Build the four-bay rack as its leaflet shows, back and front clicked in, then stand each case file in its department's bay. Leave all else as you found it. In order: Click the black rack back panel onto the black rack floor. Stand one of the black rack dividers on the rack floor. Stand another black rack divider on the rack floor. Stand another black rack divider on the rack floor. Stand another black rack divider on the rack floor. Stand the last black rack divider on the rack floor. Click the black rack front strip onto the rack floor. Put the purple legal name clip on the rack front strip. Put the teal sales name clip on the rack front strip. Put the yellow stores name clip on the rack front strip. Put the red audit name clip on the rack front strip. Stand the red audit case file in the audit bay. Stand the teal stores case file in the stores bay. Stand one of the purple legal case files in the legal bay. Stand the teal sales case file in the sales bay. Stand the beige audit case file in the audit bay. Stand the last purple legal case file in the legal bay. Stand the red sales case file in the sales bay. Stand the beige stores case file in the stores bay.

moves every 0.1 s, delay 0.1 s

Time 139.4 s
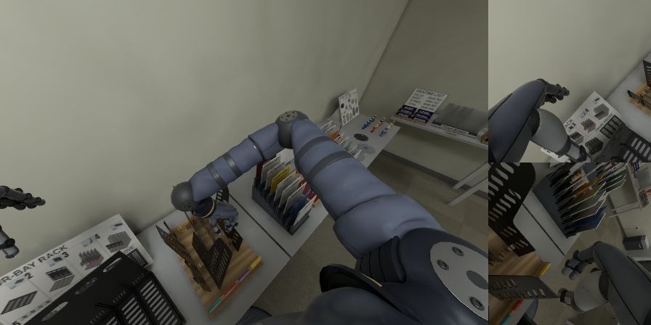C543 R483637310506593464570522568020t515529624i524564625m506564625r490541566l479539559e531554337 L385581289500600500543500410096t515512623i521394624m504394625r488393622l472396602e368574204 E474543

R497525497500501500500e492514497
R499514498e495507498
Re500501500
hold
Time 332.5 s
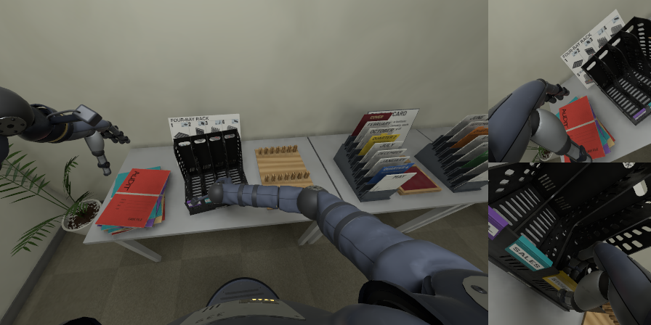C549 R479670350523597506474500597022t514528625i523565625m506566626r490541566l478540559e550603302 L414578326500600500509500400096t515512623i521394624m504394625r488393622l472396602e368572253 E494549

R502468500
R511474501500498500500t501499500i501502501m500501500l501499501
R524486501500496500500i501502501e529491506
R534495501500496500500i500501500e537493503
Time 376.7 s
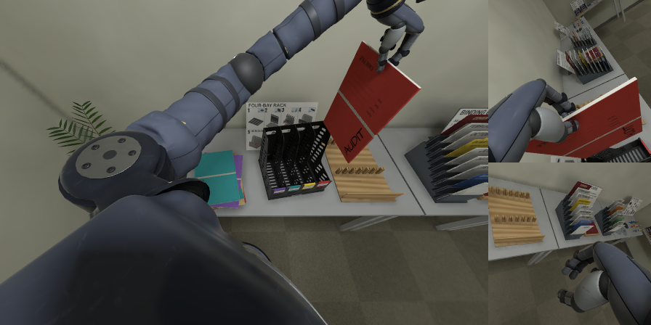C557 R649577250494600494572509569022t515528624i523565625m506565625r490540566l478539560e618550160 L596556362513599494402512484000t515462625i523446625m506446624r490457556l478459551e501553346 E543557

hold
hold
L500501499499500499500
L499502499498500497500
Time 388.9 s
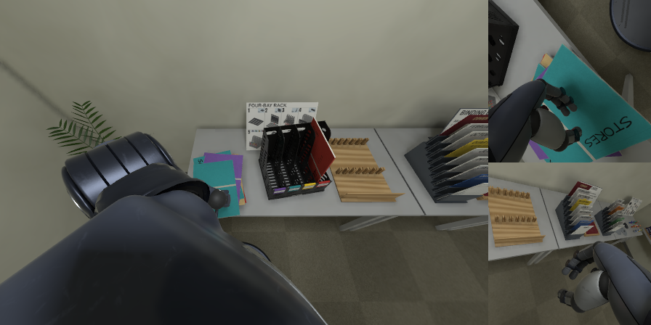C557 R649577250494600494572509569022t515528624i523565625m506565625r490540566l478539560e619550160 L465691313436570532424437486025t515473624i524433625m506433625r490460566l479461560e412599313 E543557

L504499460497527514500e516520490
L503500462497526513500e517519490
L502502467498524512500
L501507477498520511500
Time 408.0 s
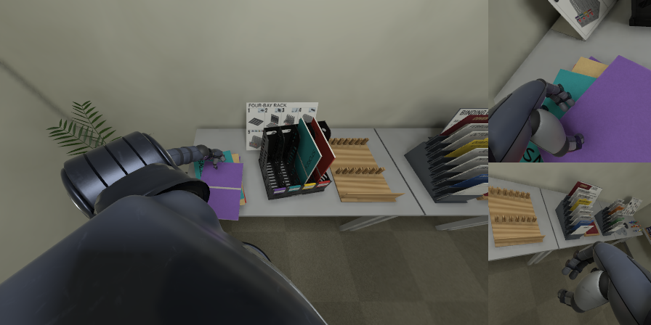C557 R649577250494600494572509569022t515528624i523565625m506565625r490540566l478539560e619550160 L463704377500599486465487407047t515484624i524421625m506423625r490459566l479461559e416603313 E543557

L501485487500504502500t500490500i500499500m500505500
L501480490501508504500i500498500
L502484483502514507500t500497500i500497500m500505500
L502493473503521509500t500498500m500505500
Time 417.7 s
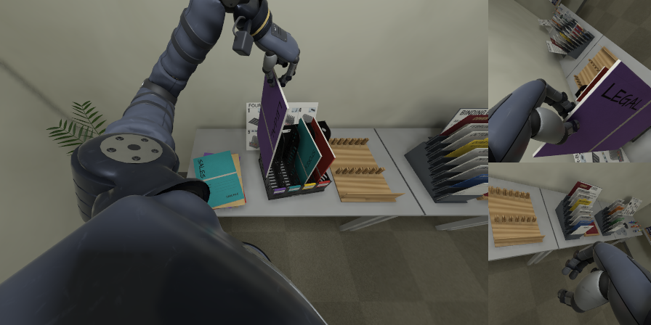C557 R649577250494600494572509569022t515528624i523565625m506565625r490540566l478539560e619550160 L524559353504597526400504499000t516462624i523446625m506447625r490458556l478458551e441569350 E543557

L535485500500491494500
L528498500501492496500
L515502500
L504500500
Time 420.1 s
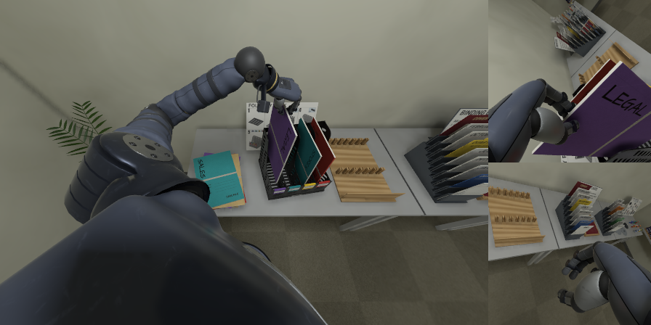C557 R649577250494600494572509569022t515528624i523565625m506565625r490540566l478539560e619550160 L536593360512595527401514494001t515462624i523446625m506446625r490458556l478458551e436585342 E543557

L498525501
L498525498
L499523497
L499521497
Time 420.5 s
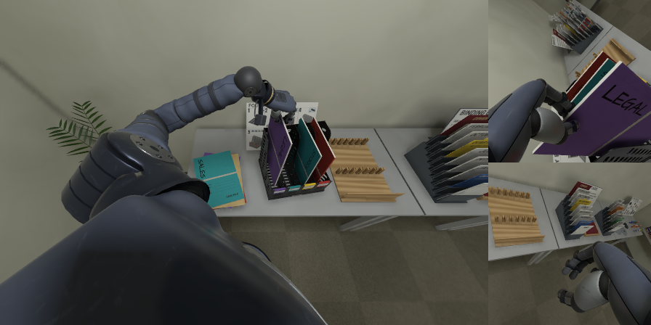C557 R649577250494600494572509569022t515528624i523565625m506565625r490540566l478539560e619550160 L535605361512595527401514494001t515462624i523446625m506446625r490458556l478458551e432587339 E543557

L500518496
L500510497
hold
hold
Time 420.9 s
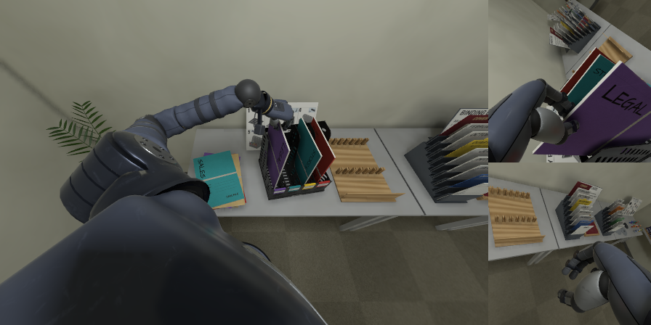C557 R649577250494600494572509569022t515528624i523565625m506565625r490540566l478539560e619550160 L535611360512595527401514494001t515462624i523446625m506446625r490458556l478458551e430590336 E543557

hold
hold
L499510499501499497500
L499522499501498496500
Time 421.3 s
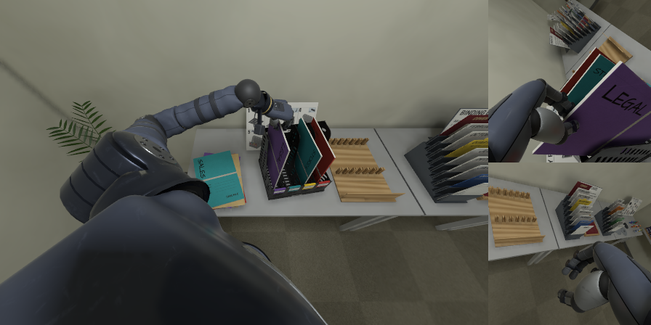C557 R649577250494600494572509569022t515528624i523565625m506565625r490540566l478539560e619550160 L535611360512595528401515494001t515462624i523446625m506446625r490458556l478458551e430590336 E543557

L498527498501499497500
L498526498
L499522498500500499500
L500517499
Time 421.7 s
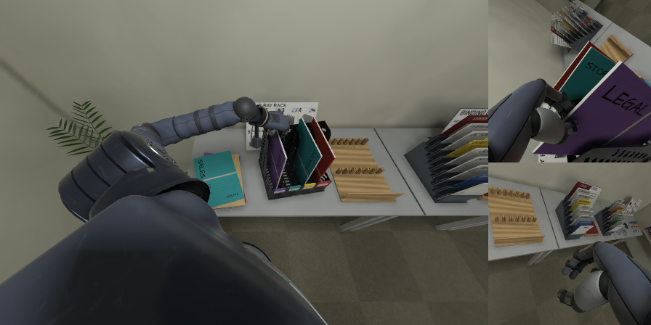C557 R649577250494600494572509569022t515528624i523565625m506565625r490540566l478539560e619550160 L535623359516595529402518493001t515462624i523446625m506446625r490458556l478458551e426593332 E543557

L499513499
L499511499
L499510500
L499510500
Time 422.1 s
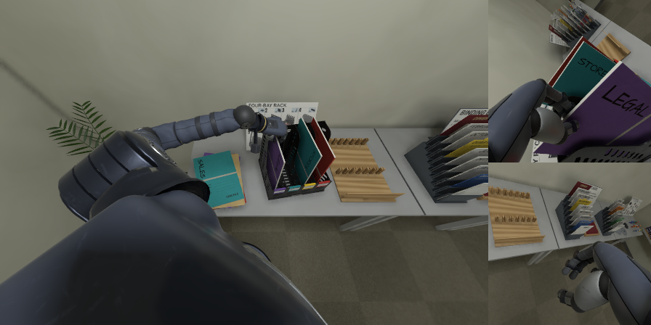C557 R649577250494600494572509569022t515528624i523565625m506565625r490540566l478539560e619550160 L534629359516595528402519492001t515462624i523446625m506446625r490458556l478458551e425596330 E543557

L499512500
L500514499t500483493i498508496m500507496
L500509499t500494498i499503499m500503499
Lt500501500i500499500m500499500
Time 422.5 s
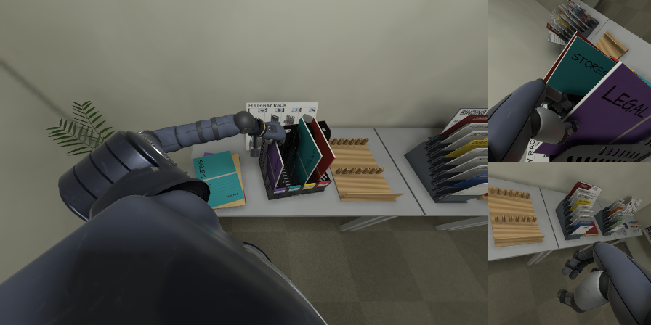C557 R649577250494600494572509569022t515528624i523565625m506565625r490540566l478539560e619550160 L534634359516594529402519492001t515462624i523446625m506446625r490458556l478458551e425597328 E543557

Lt500502500i500498500m499498500
Lt500503500i500497500m500497500
Lt501504500i500496500m500496500
hold
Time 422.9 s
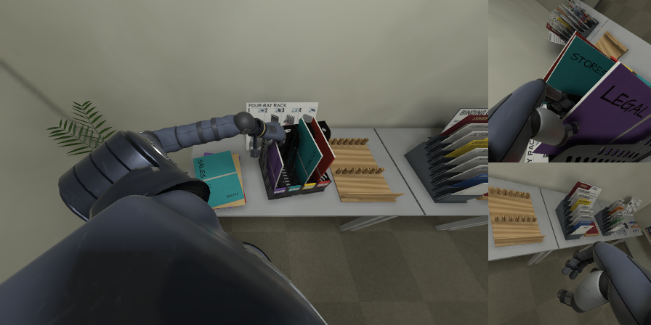C557 R649577250494600494572509569022t515528624i523565625m506565625r490540566l478539560e619550160 L534635359516595529402519492007t515465624i523443625m506443625r490458556l478458551e425597328 E543557

Li500497500m500496500r500500503l500501503
Lr500501504
Li500498500r500501503l501503504
Lr500502506l501501505
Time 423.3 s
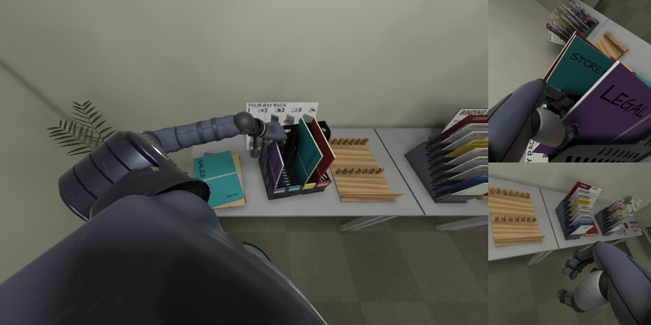C557 R649577250494600494572509569022t515528624i523565625m506565625r490540566l478539560e619550160 L534635359516595528402519492013t515467624i523440625m506439625r490458559l478459553e425598328 E543557

Lr500501505l500500503
Ll500500503
L500498500r500500502
L500487500r500500502
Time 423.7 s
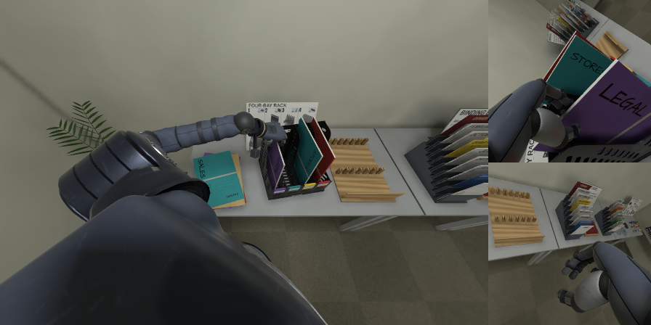C557 R649577250494600494572509569022t515528624i523565625m506565625r490540566l478539560e619550160 L534635359516595528402519492014t515467624i523439625m506439625r490460564l478460557e425598328 E543557

L500475500t500505501i500495501m500495500l501500501
L499469501t500514501i500487501m500486500l501500501
L500466502500502500500t500515500i500486500m500486500
L501460504500507500500l500500501e502483515
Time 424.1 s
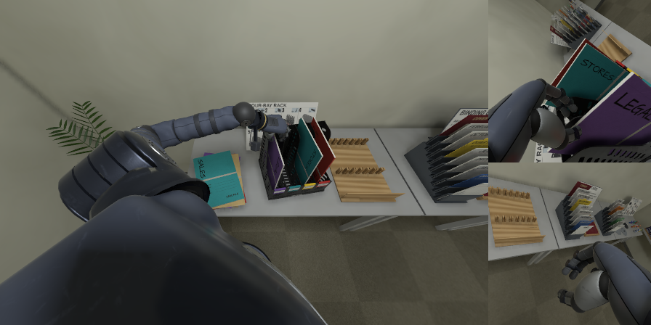C557 R649577250494600494572509569022t515528624i523565625m506565625r490540566l478539560e619550160 L534624359516594529402519493030t515475625i523431626m506430625r490460566l479461559e425594331 E543557

L502453507500513500500m500496500e504478518
L502445511500517500500e508475521
L502439513499520500500e515476522
L502439512499520500500
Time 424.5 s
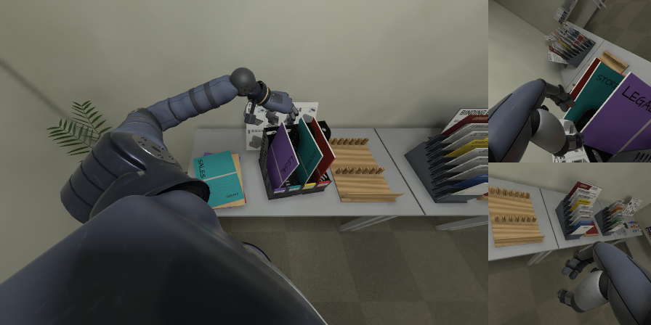C557 R649577250494600494572509569022t515528624i523565625m506565625r490540566l478539560e619550160 L535602363522594525403519513044t515483624i523424625m506424625r490460566l479461559e427585338 E543557

L503443511500519500500
L503455508500515500500
L502468506499511500500
L500484503
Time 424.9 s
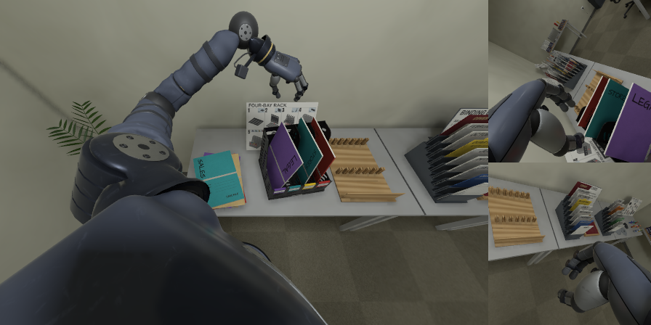C557 R649577250494600494572509569022t515528624i523565625m506565625r490540566l478539560e619550160 L537579367527594519409519538044t515483624i523424625m506424625r490460566l479461559e437577346 E543557

L500495501500501500500
hold
hold
hold
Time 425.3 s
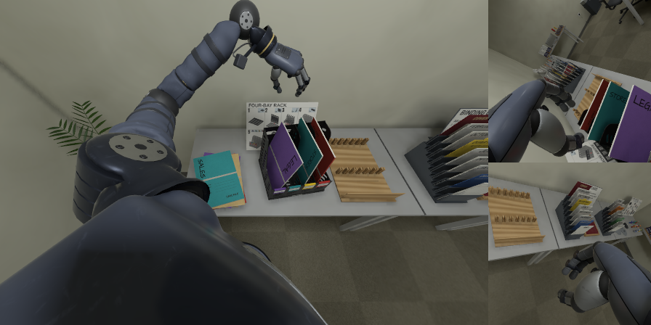C557 R649577250494600494572509569022t515528624i523565625m506565625r490540566l478539560e619550160 L537577367528595517410519540044t515483624i523424625m506424625r490460566l479461559e441576348 E543557

R500505500e500505500 L500505500e500505500
R500513500e500513500 L500513500e500513500
R500521500e500520500 L500521500e500520500
R500525500e500522499 L500525500e499523499
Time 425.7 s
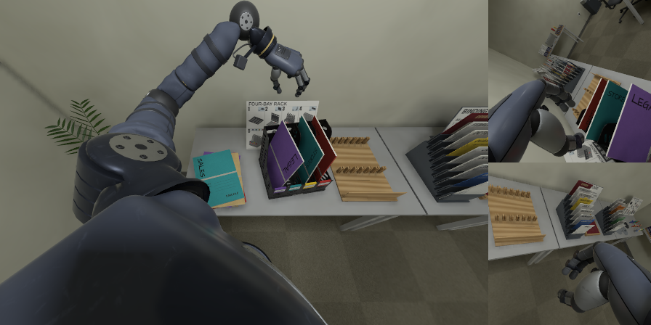C557 R649577250494600494572509569022t515528624i523565625m506565625r490540566l478539560e619549160 L537577367528595517410519540044t515483624i523424625m506424625r490460566l479461559e440575348 E543557

R500525500e499522499 L500526500e499523499
R500522500e500521500 L500522500e499522499
R500516500e500519501 L499516500e501519501
R500508500e501513502 L499508500e502512502
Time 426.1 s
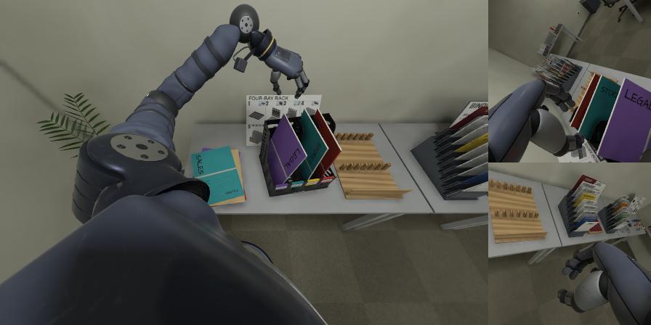C557 R649578250494600494572509569022t515528624i523565625m506565625r490540566l478539560e618549160 L537578367528594517410519540044t515483624i523424625m506424625r490460566l479461559e440576347 E543557

hold
hold
hold
hold
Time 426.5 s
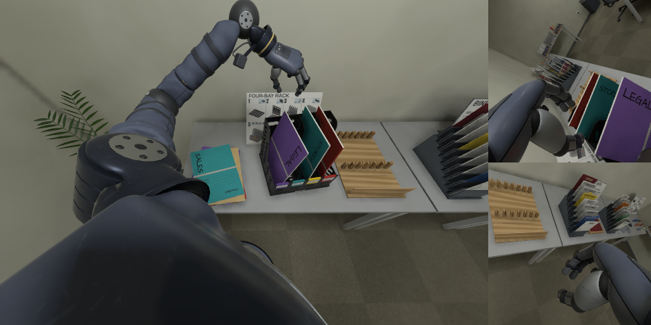C557 R649576250494600494572509569022t515528624i523565625m506565625r490540566l478539560e619550160 L536577368528595517410519540044t515483624i523424625m506424625r490460566l479461559e440576348 E543557

hold
B500500497
B500500490
B500500480
R500500498 L501500499 B500500471
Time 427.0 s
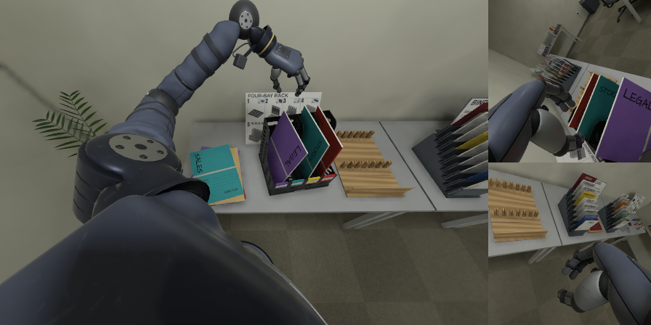C557 R649577250494600493572509569022t515528624i523565625m506565625r490540566l478539560e619550160 L537577367528595517410519540044t515483624i523424625m506424625r490460566l479461559e440576347 E543557

L502499498 B500500463
B500500455
L501500499500501500500 B500500448
R500500499 B500500442
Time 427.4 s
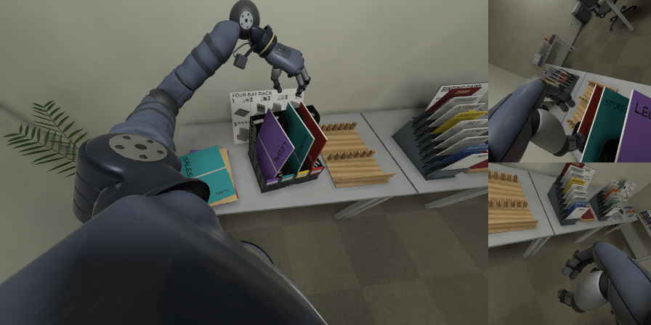C557 R649577249494600494572509569022t515528624i523565625m506565625r490540566l478539560e619550160 L537577367528594517410519540044t515483624i523424625m506424625r490460566l479461559e441576348 E543557

B500500436
B500500431
L501499499 B500500427
B500500423
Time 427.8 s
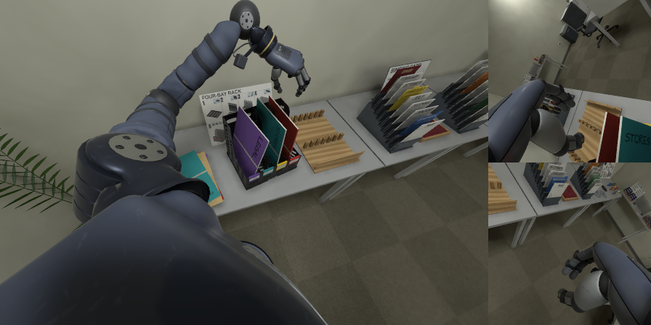C557 R649577249494600494572509569022t515528624i523565625m506565625r490540566l478539560e619550159 L537577367528595517411519541044t515483624i523424625m506424625r490460566l479461559e441576348 E543557

R500500499 B500500421
B500500419
B500500419
B500500419
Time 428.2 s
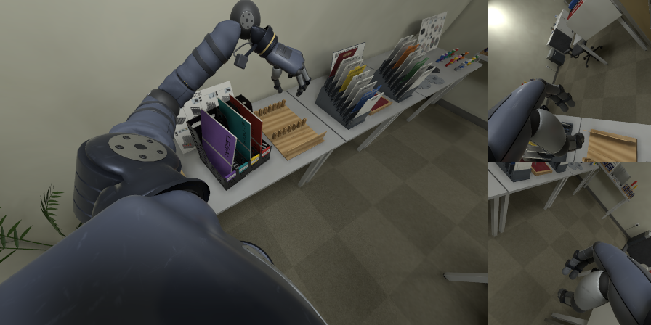C557 R649577249494600494572509569022t515528624i523565625m506565625r490540566l478539560e618550159 L537577367528595517411519541044t515483624i523424625m506424625r490460566l479461559e441576348 E543557

B500500420
B500500423
B500500426
B501500430
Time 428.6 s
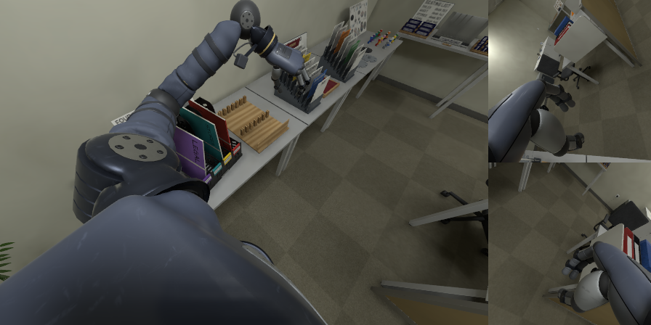C557 R649577249494600494572509569022t515528624i523565625m506565625r490540566l478539560e618550160 L537577367528595517411519541044t515483624i523424625m506424625r490460566l479461559e441576348 E543557

B501500435
B500500442
B500500449
L498500500 B500500456
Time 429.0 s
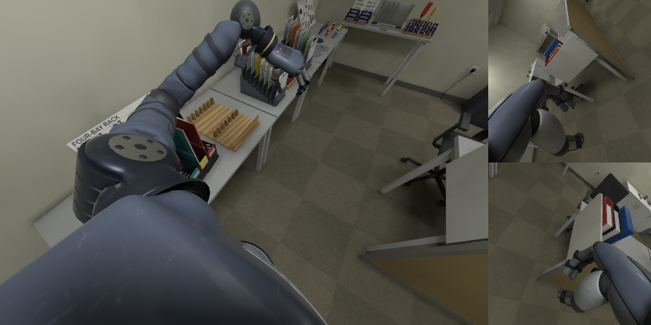C557 R649577249494600494572509569022t515528624i523565625m506565625r490540566l478539560e618550160 L537577367528595517411519541044t515483624i523424625m506424625r490460566l479461559e441576348 E543557

R499499501 B500500463
B500500471
L499500501 B500500480
B500500488
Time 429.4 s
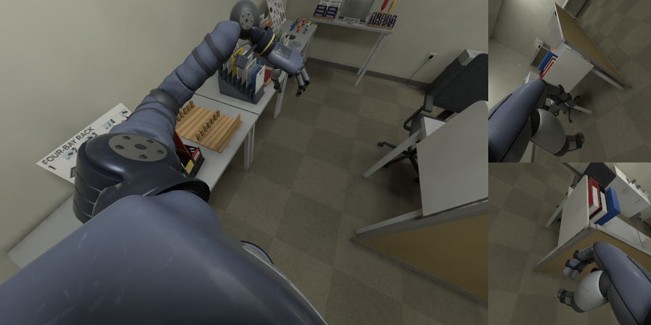C557 R649577249494600494572509569022t515528624i523565625m506565625r490540566l478539560e618550160 L537577367528595517411519541044t515483624i523424625m506424625r490460566l479461559e441576348 E543557

R499500502 L498500501 B503500496
B514500500
B528500501
B539500500
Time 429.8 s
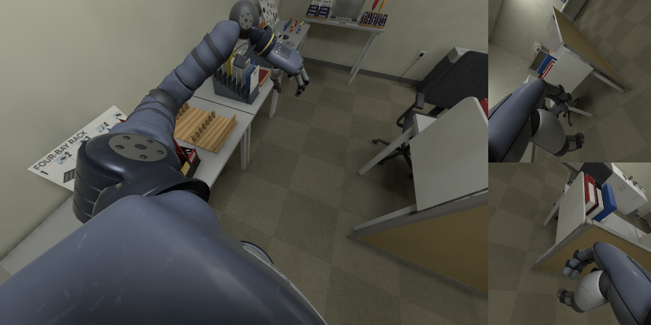C557 R649576250494600494572508569022t515528624i523565625m506565625r490540566l478539560e620550161 L537576368528594518411519541044t515483624i523424625m506424625r490460566l479461559e442576349 E543557

B541500500
B532500500
L499499498 B516500500
B504500502
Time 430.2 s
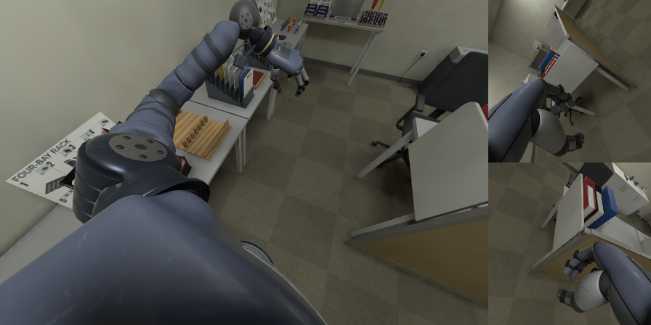C558 R648578249494600493572510569022t515528624i523565625m506565625r490540566l478539560e616550158 L536578367527595517411519541044t515483624i523424625m506424625r490460566l479461559e438576345 E543557

B500500508
B499500516
B499500524
R504503507 L504503506 B499500531
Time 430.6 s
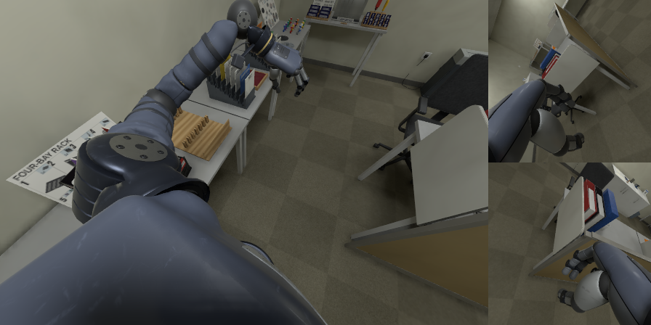C557 R648576249495600494572508569022t515528624i523565625m506565625r490540566l478539560e619549160 L536576367528594518411519541044t515483624i523424625m506424625r490460566l479461559e440576348 E543557

L508506510499499501500 B500500537
B501500543
R498498499 B501500548
B500500554
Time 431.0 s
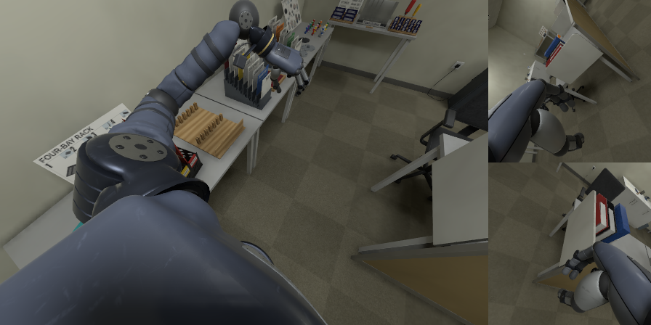C558 R648577250494600493572509569022t515528624i523565625m506565625r490540566l478539560e617550159 L536577367527595517410518540044t515483624i523424625m506424625r490460566l479461559e438576346 E543557

L495498497 B499500559
R500500501 B499500564
B500500568
B501500572
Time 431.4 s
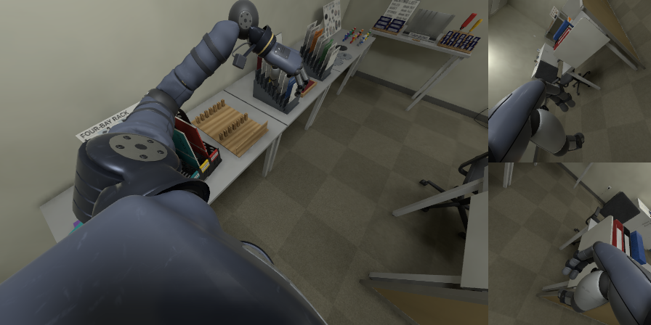C557 R649576250494600494572508569022t515528624i523565625m506565625r490540566l478539560e619550161 L536576368528594518410519540044t515483624i523424625m506424625r490460566l479461559e441576348 E543557

B500500576
B500500579
L497499499 B500500581
R499500500 B500500582
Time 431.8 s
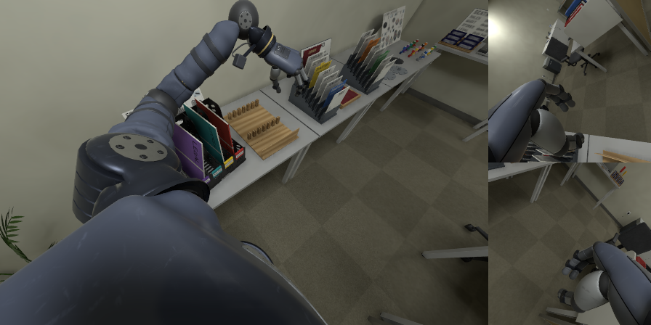C557 R649577250494600494572509569022t515528624i523565625m506565625r490540566l478539560e619550160 L536577368527595517410519540044t515483624i523424625m506424625r490460566l479461559e440576347 E543557

B500500583
B500500583
B500500583
B500500583
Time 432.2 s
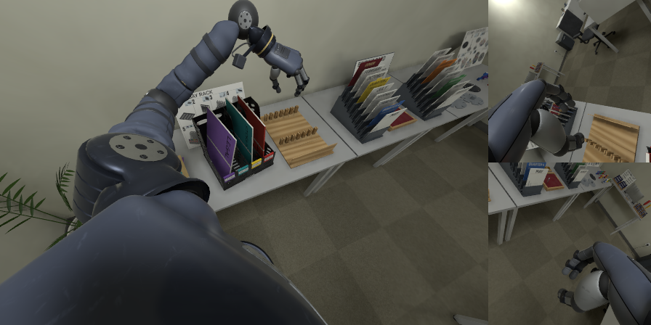C557 R649577250494600494572509569022t515528624i523565625m506565625r490540566l478539560e619550161 L536577368527595517410519540044t515483624i523424625m506424625r490460566l479461559e440576347 E543557

B500500581
B500500579
B500500577
B500500574
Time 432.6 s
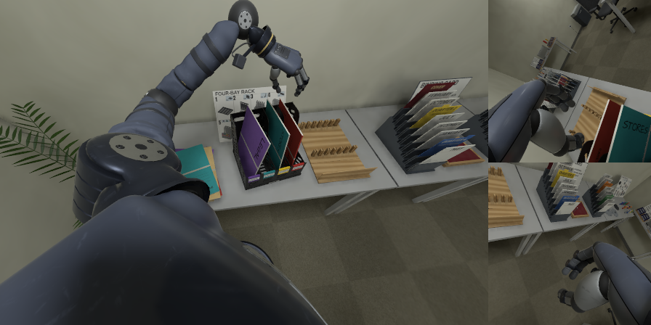C557 R649577250494600493572509569022t515528624i523565625m506565625r490540566l478539560e619550161 L536577368528595517410519540044t515483624i523424625m506424625r490460566l479461559e440576347 E543557

B500500569
B500500565
B500500560
R500499499 B500500555
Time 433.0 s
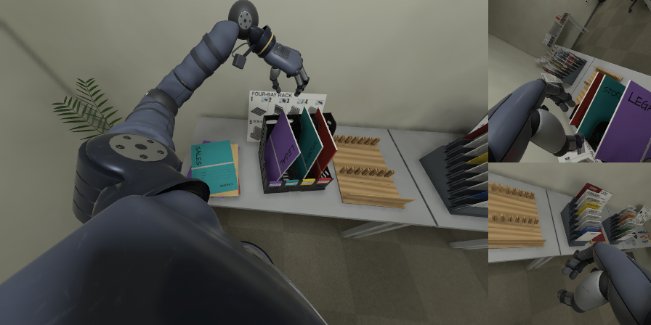C557 R649577250494600493572509569022t515528624i523565625m506565625r490540566l478539560e619550161 L536577368528595517410519540044t515483624i523424625m506424625r490460566l479461559e440576347 E543557

B500500550
B500500544
R500500499 L501500499 B500500538
R500500498 B500500531
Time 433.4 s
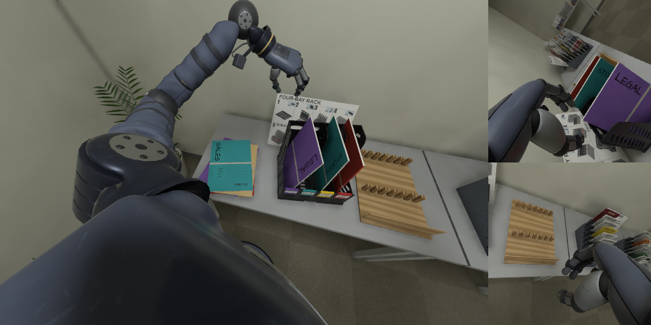C557 R649576250494600493572509569022t515528624i523565625m506565625r490540566l478539560e619550161 L536577368528595517410519540044t515483624i523424625m506424625r490460566l479461559e440576347 E543557

B500500525
L501499499 B500500517
R501500499 L502499499 B500500510
hold
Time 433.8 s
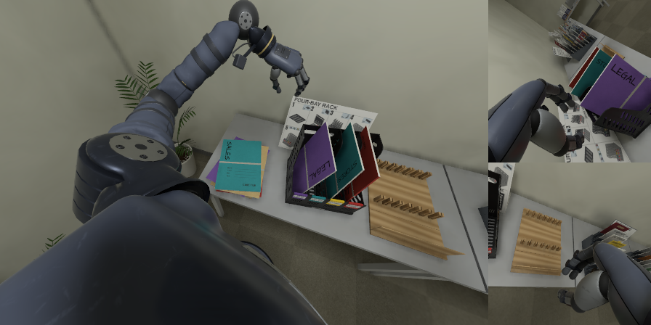C557 R649576250494600493572509569022t515528624i523565625m506565625r490540566l478539560e619550160 L536577367528595517410519540044t515483624i523424625m506424625r490460566l479461559e440576348 E543557

hold
R500500499
hold
R499500500
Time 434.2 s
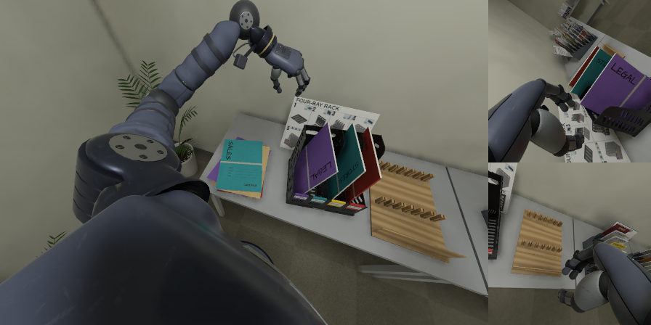C557 R649577250494600494572509569022t515528624i523565625m506565625r490540566l478539560e619550160 L537577367527595517410519540044t515483624i523424625m506424625r490460566l479461559e440576348 E543557

hold
hold
hold
E490498
E468494
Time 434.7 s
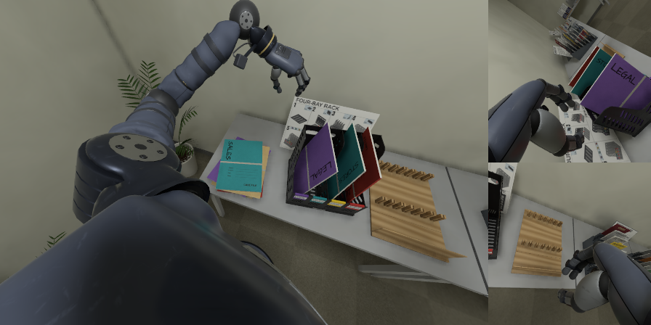C557 R649577250494600494572509569022t515528624i523565625m506565625r490540566l478539560e619550160 L537577367527595517410519540044t515483624i523424625m506424625r490460566l479461559e440576348 E543557

E444490
E433489
E445491
hold
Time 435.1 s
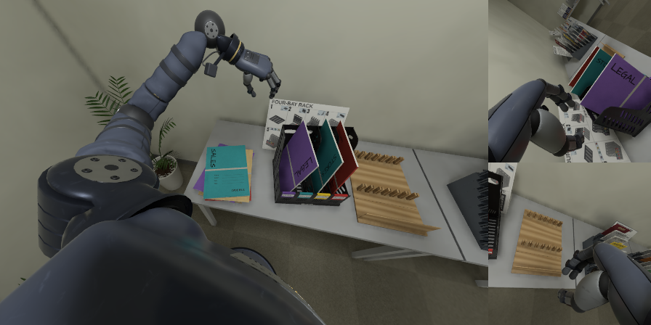C555 R643577276495600493558509581022t515528624i523565625m506565625r490540566l478539560e630550183 L511577371524595522404519522044t515483624i523424625m506424625r490460566l479461559e420577334 E532555

hold
hold
hold
hold
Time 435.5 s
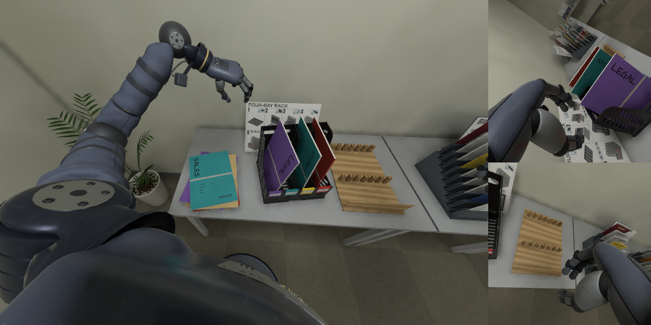C554 R637578292496600492549509587022t515528624i523565625m506565625r490540566l478539560e634551198 L495578371521595525402519512044t515483624i523424625m506424625r490460566l479461559e409577324 E526554

hold
L499502501500499500500
L496511504499494501500
L491522508497488502500
L486535512495482502500
